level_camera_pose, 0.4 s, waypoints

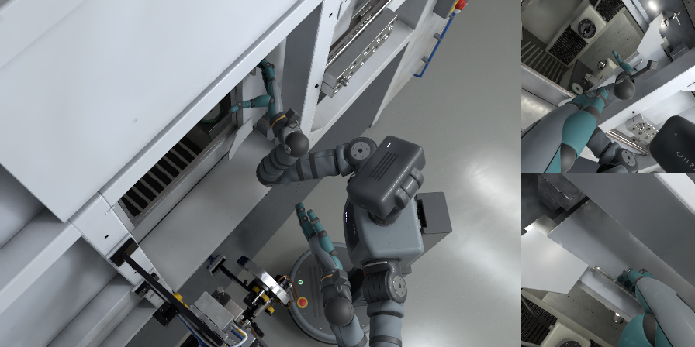R -27 1201 745, -93 0 38, 38 0 93, 96, tips 15 -36 106, 21 130 107, 4 131 109, -12 130 105, -30 124 85. L 212 1221 386, 56 15 82, 82 -20 -53, 30, tips 55 -104 74, 26 -143 97, 5 -153 102, -17 -145 98, -40 -123 85. Camera 2664, 2 93 38, 100 -2 0
R493800436407500538538500593096t500500500i500500500m500500500r500500500l500500500 L553805346556515582582480447030t500500500i500500500m500500500r500500500l500500500

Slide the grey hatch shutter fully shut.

R490800433406500535535500594096l500501499 L553805347556515582582480447030t501500500l499500500
